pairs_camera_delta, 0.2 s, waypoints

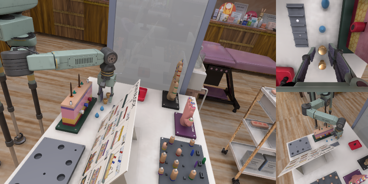R -175 35 997, -14 83 53, -98 -20 4, 40. Camera 622, 14 -83 -53

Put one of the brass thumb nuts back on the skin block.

position x=+0 y=+2 z=+1 rotation rx=+0.0 ry=+0.0 rz=-0.1 grip=-18
